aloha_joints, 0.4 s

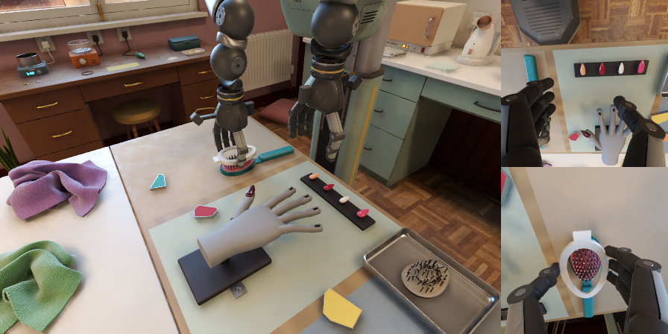R joints 99 -13 -117 75 -65 15 -81, 494 115 855, 1 -3 -100, -17 -98 3, 70, tips 0 -45 145, 23 38 146, 0 43 147, -23 40 147. L joints 117 62 -122 134 -75 4 58, 385 288 933, 1 -2 -100, 19 98 -2, 92, tips 0 55 145, 23 -54 146, 0 -55 147, -23 -54 147. Torso joints 724. Base. Camera 792 620 1252, -45 -65 -61, -81 59 -3
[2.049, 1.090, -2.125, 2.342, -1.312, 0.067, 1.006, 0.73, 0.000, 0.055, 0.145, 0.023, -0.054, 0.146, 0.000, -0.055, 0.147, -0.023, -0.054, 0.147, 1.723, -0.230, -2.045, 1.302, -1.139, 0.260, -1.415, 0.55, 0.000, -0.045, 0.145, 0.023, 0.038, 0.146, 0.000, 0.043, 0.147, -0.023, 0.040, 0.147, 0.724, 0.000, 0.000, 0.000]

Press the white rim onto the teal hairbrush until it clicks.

[2.049, 1.090, -2.124, 2.342, -1.312, 0.067, 1.006, 0.74, 0.000, 0.056, 0.145, 0.023, -0.054, 0.146, 0.000, -0.055, 0.147, -0.023, -0.054, 0.147, 1.697, -0.230, -2.061, 1.294, -1.125, 0.242, -1.414, 0.43, 0.000, -0.020, 0.141, 0.023, 0.025, 0.145, 0.000, 0.025, 0.145, -0.023, 0.026, 0.145, 0.724, 0.000, 0.000, 0.000]
